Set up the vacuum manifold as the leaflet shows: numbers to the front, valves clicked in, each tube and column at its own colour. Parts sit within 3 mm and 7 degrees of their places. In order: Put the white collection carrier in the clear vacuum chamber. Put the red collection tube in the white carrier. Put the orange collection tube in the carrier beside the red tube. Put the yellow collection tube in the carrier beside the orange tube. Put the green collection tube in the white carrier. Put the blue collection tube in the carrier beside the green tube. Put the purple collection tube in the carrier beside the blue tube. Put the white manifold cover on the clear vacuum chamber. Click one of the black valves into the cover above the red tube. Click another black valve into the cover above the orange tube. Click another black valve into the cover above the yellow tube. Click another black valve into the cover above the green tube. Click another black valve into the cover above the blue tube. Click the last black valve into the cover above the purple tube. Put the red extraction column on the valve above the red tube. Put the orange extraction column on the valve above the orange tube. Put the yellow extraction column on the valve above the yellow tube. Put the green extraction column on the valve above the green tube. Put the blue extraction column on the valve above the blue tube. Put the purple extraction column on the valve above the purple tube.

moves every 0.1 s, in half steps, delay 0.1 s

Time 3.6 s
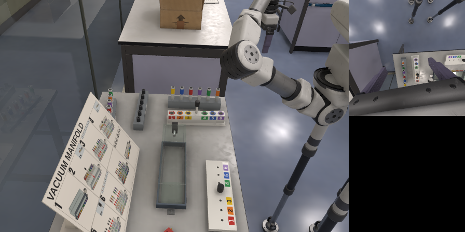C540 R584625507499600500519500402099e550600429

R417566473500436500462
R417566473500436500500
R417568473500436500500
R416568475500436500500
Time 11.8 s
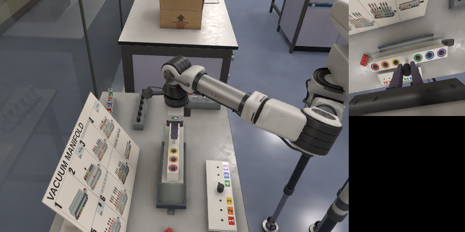C540 R505659417500600500503500600019e582609369

R502534501
R502558501
R500572500
R500580500
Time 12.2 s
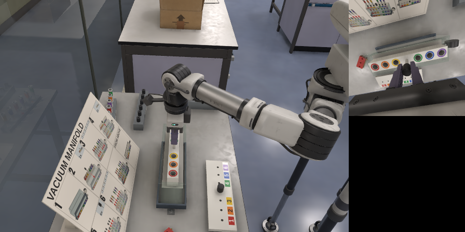C540 R506665418500600500503500600019e582612368

R500580500
R502566501
R502548501
R502526501
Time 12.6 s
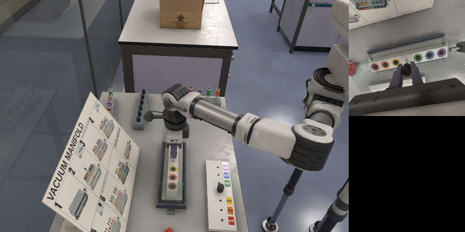C540 R505682417500600500503500600019e581619366

R502516501500500500513
R500506500
hold
hold
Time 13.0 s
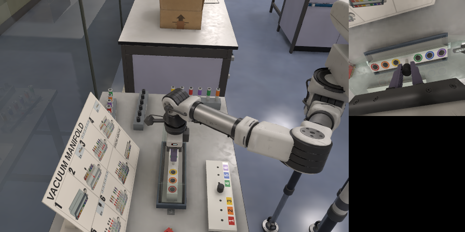C540 R506685418499600500503500600020e580621366

hold
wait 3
R500484500
R500464500500502500496
R505432503500514500500
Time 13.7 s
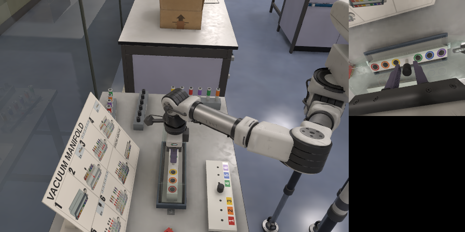C540 R505685418500600500503500600032e580620366

R512416511500532500500
R522428523500560500500
R529456535500582500500
R531484548500596500500
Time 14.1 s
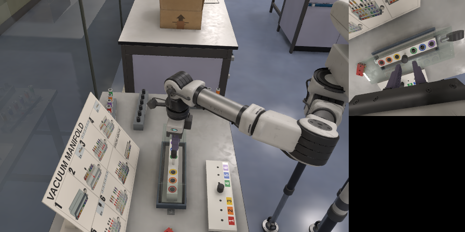C540 R507671419499600500517500599028e582615367

R531498557500598500500
R531506566500598500500
R527508573500598500500
R525508583500598500500
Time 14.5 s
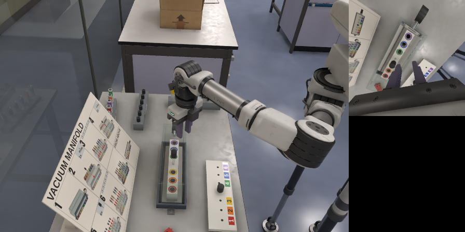C540 R514668430499600499579501562028e580617368

R524508592500598500500
R523508602500598500500
R521510608500596500500
R516508612500592500500
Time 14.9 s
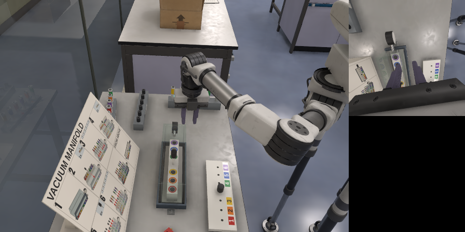C540 R519670446499600499600501507028e570621374

R515508614500590500500
R512508615500584500500
R512508616500580500500
R510508616500576500500
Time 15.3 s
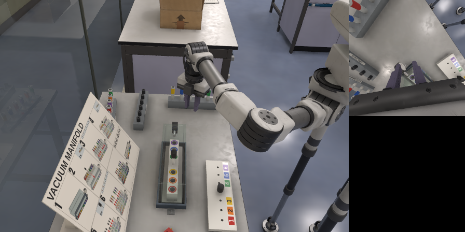C540 R522672468499600499584501446028e557624387

R507508616500574500500
R505508615501570498500
R505508615503566499500
R504510613502564501500
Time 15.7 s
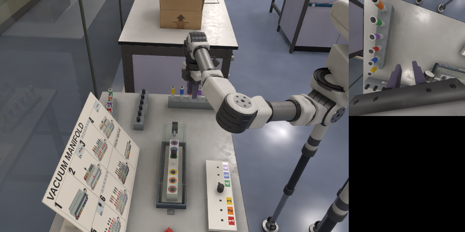C540 R524673494499600499540500408028e546626407

R504514606502558501500
R501516580500542500500
R500518547500526500500
R501512521
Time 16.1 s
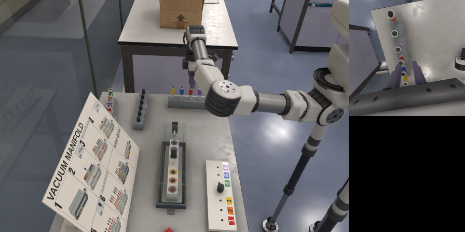C540 R525676515500600500502500400028e540628426

R501506507502504501500
R500500500
hold
hold
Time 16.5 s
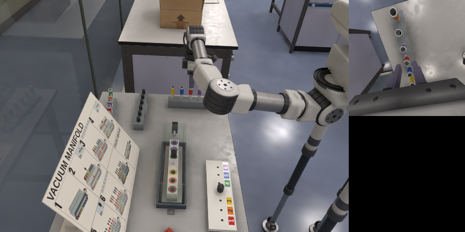C540 R525677517499600500497500400028e540629428

hold
R499516502
R501534503
R501546503
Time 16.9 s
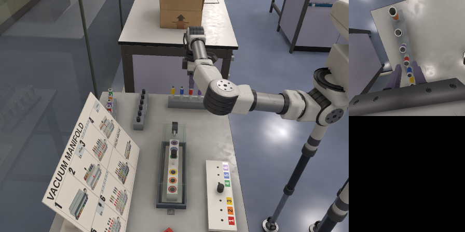C540 R525679517499600500497500400028e540629428

R502542501
R500528500
hold
hold
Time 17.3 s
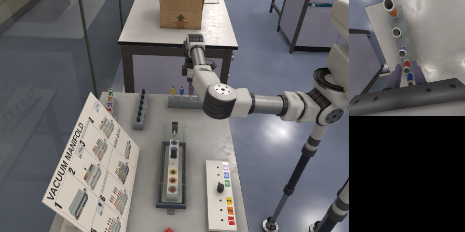C540 R525686518499600500497500400028e539633428

R500498500500500500472
hold
hold
hold
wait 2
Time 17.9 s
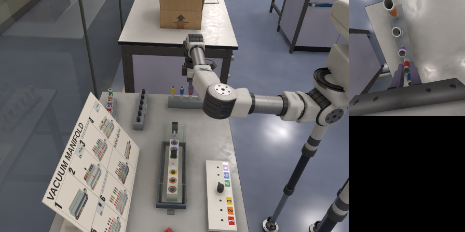C540 R525686518499600500497500400015e539633428

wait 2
R500484500
R500462500
R500426500
R499402497
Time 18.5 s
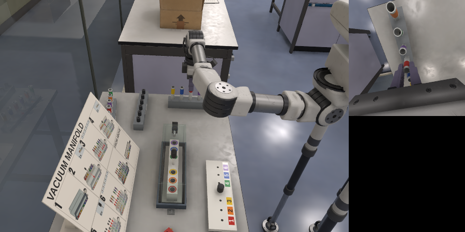C540 R525681518499600500497500400015e539632428

R497388489e509452500
R496392473
R490412441
R486434414e529446427
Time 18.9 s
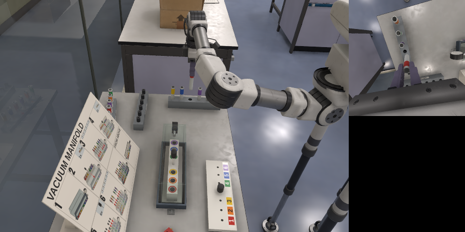C540 R524660514499600500497500400015e541622427

R482462391e536458406
R483480385
R483496381
R482500383
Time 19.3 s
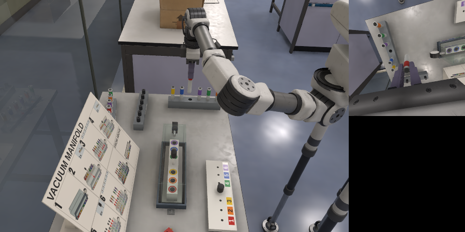C540 R521653493499600500497500400015e547615411

R480502382
R482502383e557486412
R483502381e562482415
R483500381e560492423
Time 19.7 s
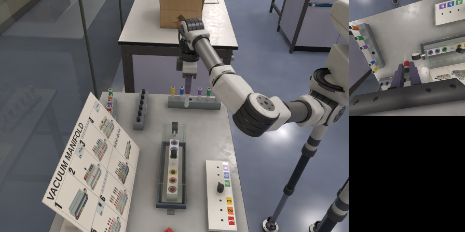C540 R517653469499600500497500400015e556617392

R482502383
R480504382
R480502382e564490443
R481500380e565484448
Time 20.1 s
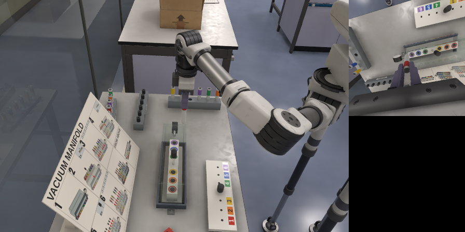C540 R514653449499600500497500400015e567618378

R483500381e560494454
R482504383e548514460
R480506382
R480504382
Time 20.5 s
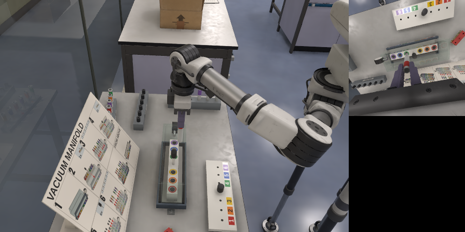C540 R510654422499600500497500400015e579617368

R482510383
R484524388
R485548404
R489566426
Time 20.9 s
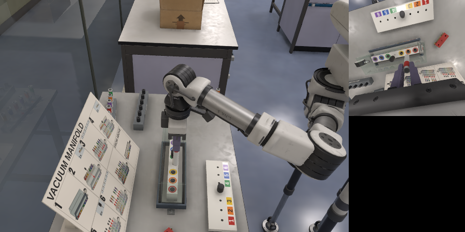C540 R506657399500600500497500400015e586621363

R493566458
R498550483
R500528500
hold
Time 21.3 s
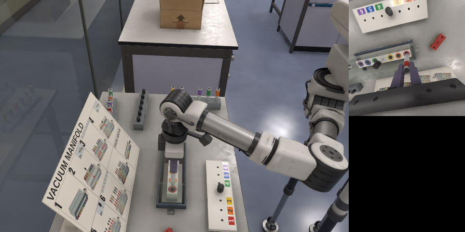C540 R505668391500600500497500400015e589627360

hold
hold
R499514502
R499528502502500501500
R499536502
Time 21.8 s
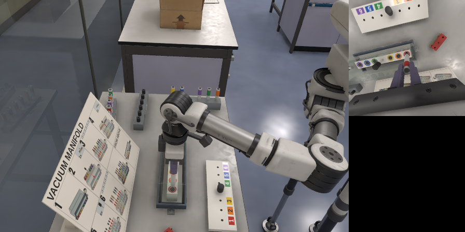C540 R505670391499600499497499400015e589628359

R500532500
R500536500
R500544500
R500542500
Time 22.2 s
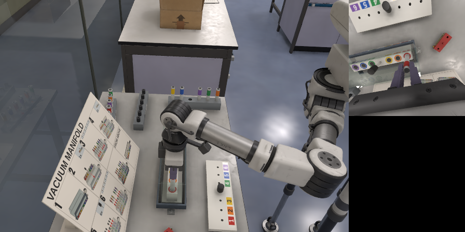C540 R505677391499600500497500400015e589632358

R500532500500500500510
R502518501500500500507
hold
hold
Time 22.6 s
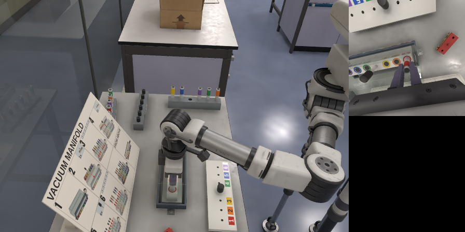C540 R505684391499600500497500400022e590636358

hold
hold
hold
hold
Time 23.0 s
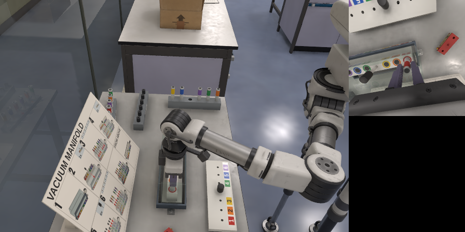C540 R505684391499600500497500400022e590636358

R498482499
R500460500500500500506
R503428506
R508410520
R519414550
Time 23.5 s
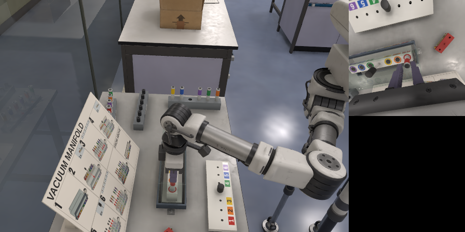C540 R505677392499600500497500400022e590632358

R532438582
R540468604
R544488611
R545502613
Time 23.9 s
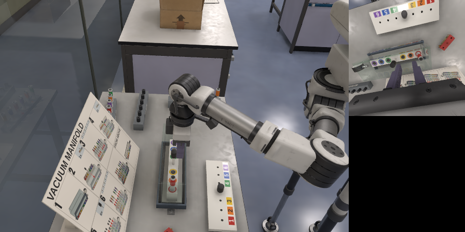C540 R510664403499600500497500400028e588624361

R545506613
R545508613
R545508613
R545508613
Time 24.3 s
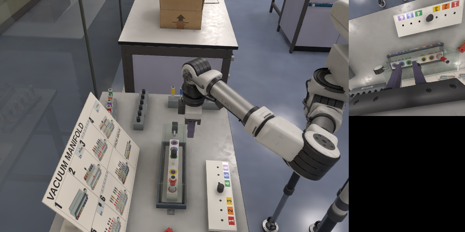C540 R519664426499600500497500400028e583622364

R545508613
R544508611
R543508613e446474555
R543510613500500500500e443476563
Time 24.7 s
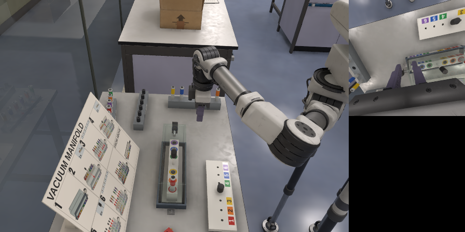C540 R529666451499600500497500400028e573619372

R545510613e442478569
R546510612e442482576
R544508611
R543508613
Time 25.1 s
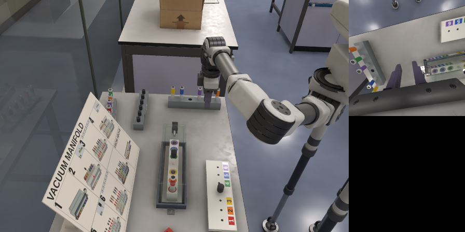C540 R538668474499600499497499400028e561614386

R543508613e440506597
R543510613e440522602
R544512611e449518607
R543518608
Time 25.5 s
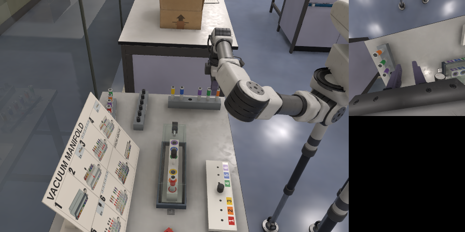C540 R545669493499600500497500400028e550614405

R540524600
R528532571
R515534537
R503524511
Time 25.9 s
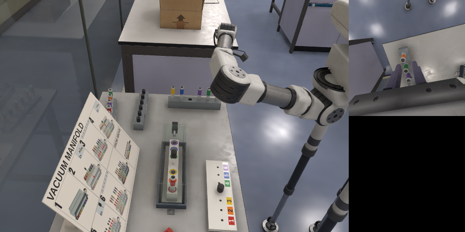C540 R554673514499600500497500400028e544615425

hold
hold
hold
R500518500
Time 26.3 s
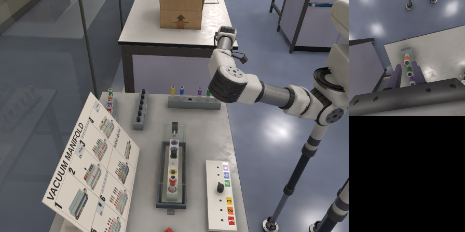C540 R555677517499600500497500400028e543617427

R502536501
R502548501
R500542500
R500528500
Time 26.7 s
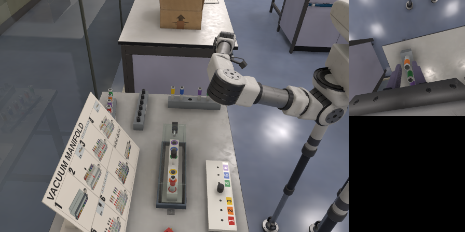C540 R555684517499600500497500400028e542619427

hold
hold
R500498500500500500472
hold
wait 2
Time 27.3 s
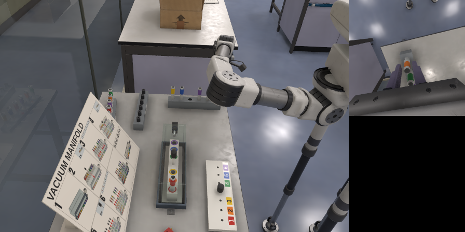C540 R555686517499600500497500400028e542621427

hold
hold
hold
hold
R500484500
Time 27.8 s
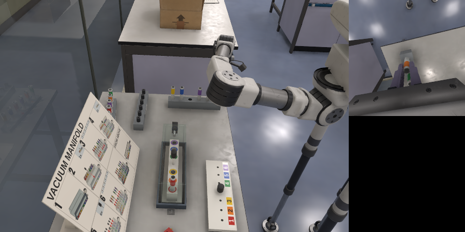C540 R555686517499600500497500400015e542621427

R498462499
R498430499
R497404496
R491394482
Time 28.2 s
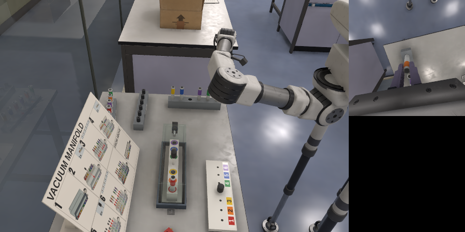C540 R555677517499600501497500400015e543618427

R482398461
R470422432
R463444411
R457468396
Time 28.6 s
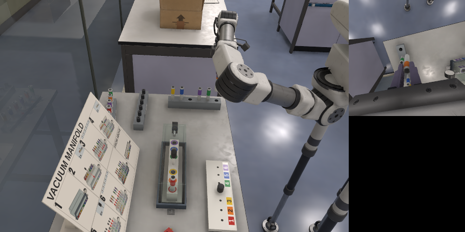C540 R552660510499600501497501400015e547610419

R455482391
R453492390
R455494391
R455496391
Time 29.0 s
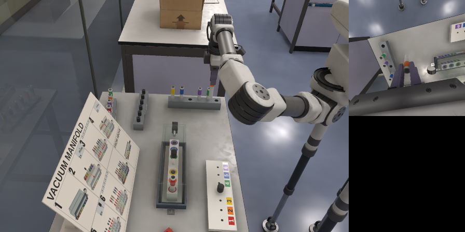C540 R543655489499600501497501400015e553613399

R454494393
R453494392e551514427
R453494390e564488434
R455496391e565484439
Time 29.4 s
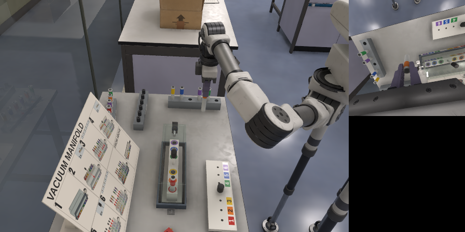C540 R532654464499600500497500400015e562618383

R455494391
R455496391e555498454
R453496390e555486463
R453494392e551488468
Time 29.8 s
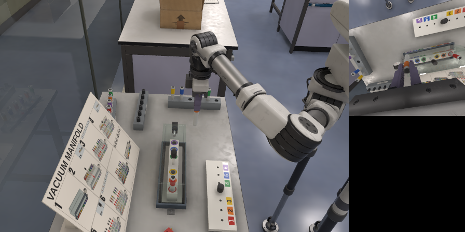C540 R523653442499600500497500400015e574617372

R453494392
R453498390
R455502391
R456514394
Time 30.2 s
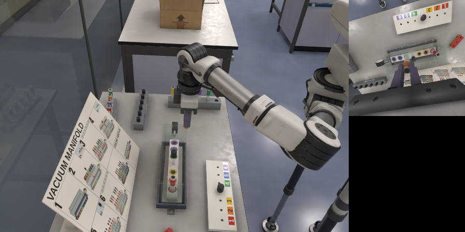C540 R514652420499600500497500400015e583617366

R457530401
R466558422
R476578447
R489576474
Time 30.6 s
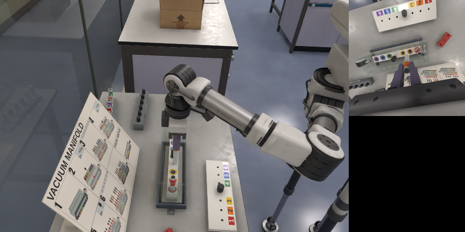C540 R507659402499600500497500400015e585622363

R496556491
R500528500
R501510503
hold
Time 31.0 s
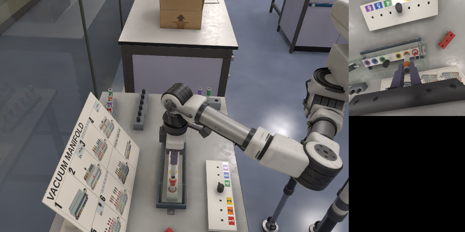C540 R505669400499600499497499400015e586628361

hold
hold
R500514500
R500528500
R500536500502500501500
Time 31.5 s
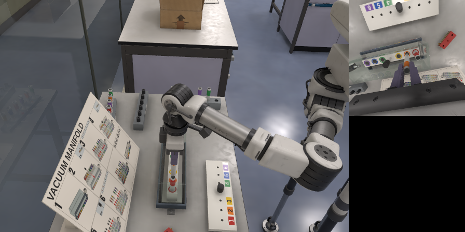C540 R506670400499600499497499400015e586628361

R500534500
R500538500
R500542500
R502540501
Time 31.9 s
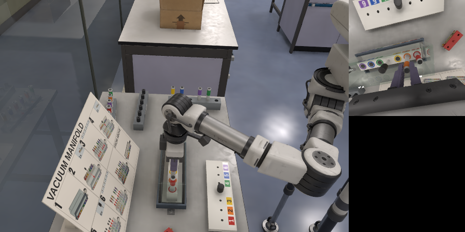C540 R505677400499600500497500400015e587632360

R502534501500500500510
R500518500500500500507
R500508500
hold
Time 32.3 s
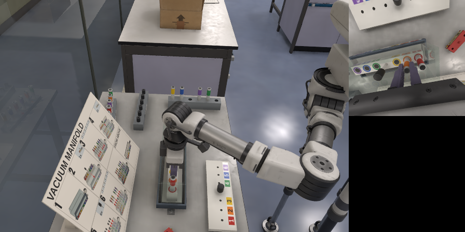C540 R506684400499600500497500400015e587636359

hold
hold
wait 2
R500482500
R500462500500500500506
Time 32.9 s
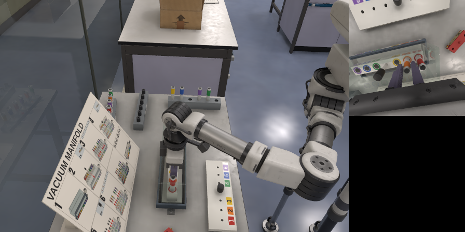C540 R506684400499600500497500400022e587636359

R501428503
R505408512
R518414539
R529442569
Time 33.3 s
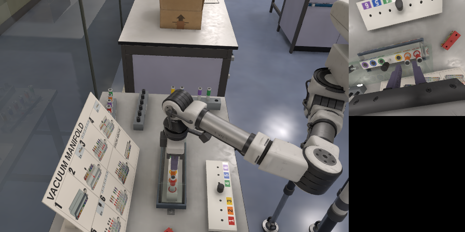C540 R506674401499600500497500400028e587629360

R531480597
R524504610
R516516617
R509516617
